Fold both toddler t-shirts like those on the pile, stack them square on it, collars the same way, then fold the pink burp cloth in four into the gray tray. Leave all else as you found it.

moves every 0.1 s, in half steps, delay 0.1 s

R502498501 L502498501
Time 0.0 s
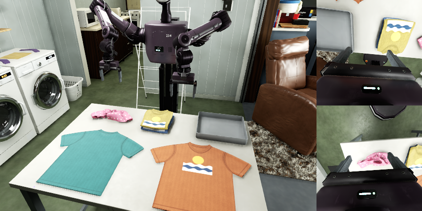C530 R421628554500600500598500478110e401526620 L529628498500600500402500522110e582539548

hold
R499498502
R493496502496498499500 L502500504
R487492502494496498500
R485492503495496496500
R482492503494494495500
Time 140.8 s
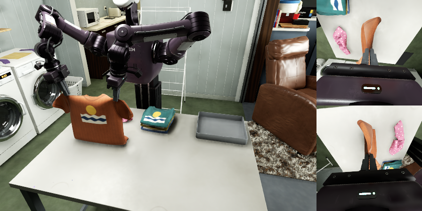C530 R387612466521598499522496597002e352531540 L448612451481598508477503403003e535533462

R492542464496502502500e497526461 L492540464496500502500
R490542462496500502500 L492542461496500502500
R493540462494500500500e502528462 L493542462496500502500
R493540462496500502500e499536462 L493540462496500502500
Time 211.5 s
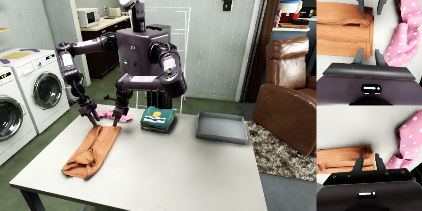C530 R407667493534594494517500599035e355582563 L435667490467594506516499599035e512582439

R497498524500506500500 L496500517500506500500e482498500 B506499513
R499498526500506500500 L499498520500506500500e480498501 B507499515
R498500527500506500500 L497498521500506500500 B508499516
R497500531500508500500 L496498526500508500500 B508499518
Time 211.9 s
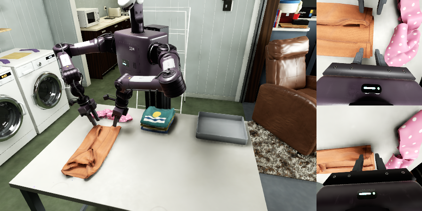C530 R407667493534594494517501599035e351583561 L435667490467594506517499599035e511581439

R497498534500508500500 L495500527500508500500 B509499520
R497498537500508500500 L495500527500508500500 B510499521
R494500537500510500500e491494532 L495498527500510500500 B510498522
R494500537500510500500 L494498529500510500500 B510498522
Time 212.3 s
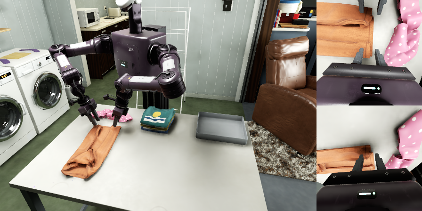C530 R407667493534594493518500598035e345582558 L434667490467594506517499599035e511582438

R496498539500508500500 L494500532500508500500 B511499523
R497500540500508500500 L495500533499508502500 B511499523
R497500537500510500500 L496500529500510500500 B511498523
R497498537500510500500 L496498529500510500500 B510498522
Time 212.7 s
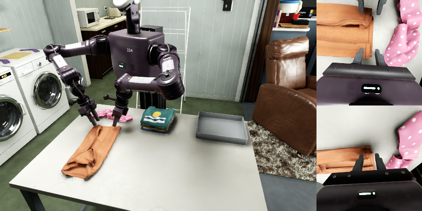C530 R407667493534594493518501598035e340582555 L434667491467594506517500599035e510583437

R497498537500508500500 L495498527500508500500 B510499521
R497500534502508501500 L496498526500508500500 B509499520
R498500533502508501500 L496500523500508500500 B509499518
R499498528500506500500 L497500521500508500500 B508499517
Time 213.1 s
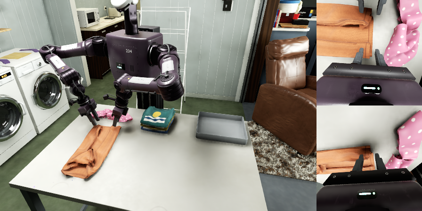C530 R407667494533594493518500598035e336582551 L434667491467594506517500598035e509584436

R497498524500504500500 L497498519500506500500 B507499515
R497498521500504500500 L498498517500504500500 B505499513
R499500520500504500500 L500498516500504500500 B505499510
R500500516500504500500 L499498513499504502500 B504499508
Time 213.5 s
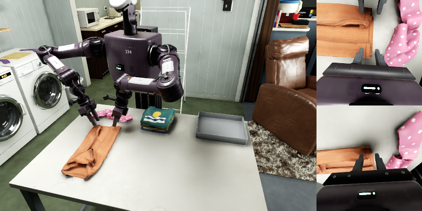C530 R407667494534594494517500598035e334582549 L434667491467594506517500599035e509585436

R501498508 L499500507 B503499506
R502498504
hold
L503498503
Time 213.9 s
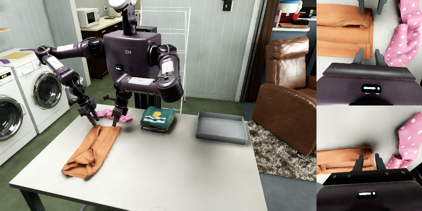C530 R406667493534594494517500598035e333582548 L434667490467594506517500599035e509585436

hold
hold
hold
R504508498 L501508498
R508516497500500500503 L503516497500500500503
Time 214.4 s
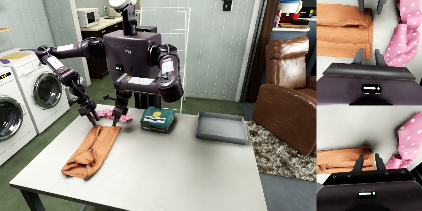C530 R406667493534594494517500598035e333583548 L434667491467594506517500599035e509586436

R510518495 L504520495
R507518495500498500500 L504518495
R504510498 L503510497
R503502500
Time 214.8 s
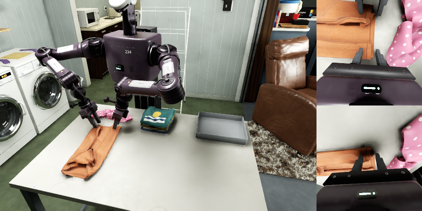C530 R408671492534594494516500599038e334585546 L434671489467594506517500599038e511588436

hold
hold
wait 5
R504498501
L503500500
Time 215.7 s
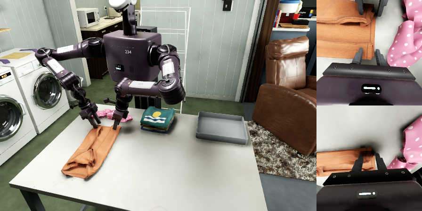C530 R408671492534594494517500599038e334585545 L434671489467594506517500599038e511588436

hold
R502500501
hold
R502502501 L502500501
R502504501 L502504501
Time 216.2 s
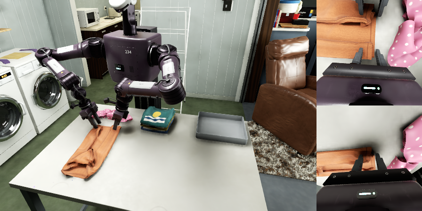C530 R408671492534594494516500599038e334585545 L435671489467594506517500599038e511588436

R502504501 L502506501
L502504501
L502504501
R503502500 L503504503
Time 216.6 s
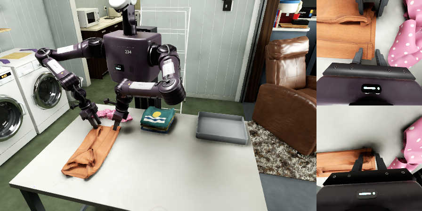C530 R408672492534594494516500599038e334585545 L434673489467594506517500599038e511589436

R503504500 L502504501
R502504501 L502504501
R502502501 L502504501
R502502501 L502504501
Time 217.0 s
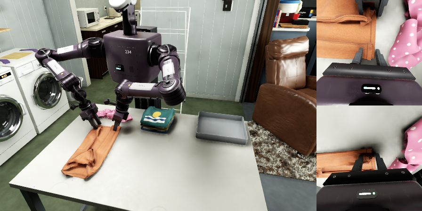C530 R408673492534594494516500599038e334586545 L435674489467594506517500599038e511589437

L502506501
R502500501500500500495 L502504501502500501495
hold
hold
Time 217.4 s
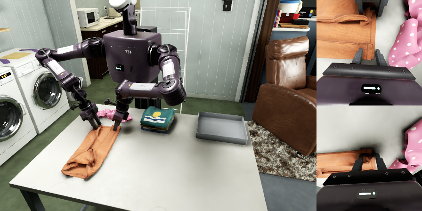C530 R408673492534594494517500599038e334586545 L434674489466594506517500599038e512590437

R502500501
R502500501502500501495 L503504503501500498495
hold
R502500501500500500495 L502504504501500498495
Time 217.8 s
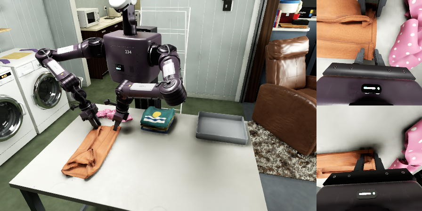C530 R408673492534594495516500599029e334586544 L434674489466594505517500599029e512589437

R502502501
hold
hold
R502504501500500500495 L503504505500500500495
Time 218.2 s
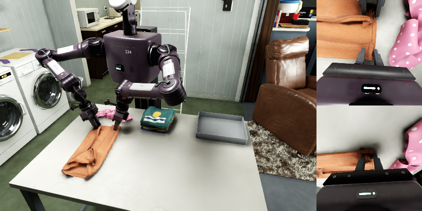C530 R408674492534594494517500599024e334586545 L434674489466594505517500599025e512589437

hold
R502502504502500501495 L503504503503500500495
L503504503
R502502504500500500497 L503504503501500498496
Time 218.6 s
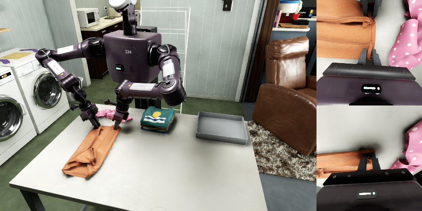C530 R408674492534594494517500599015e334586545 L434674489466594506517500599016e512590437

hold
R502504504502500501497 L503504503500500500497
hold
R503502503502500501497 L503504503501500498497
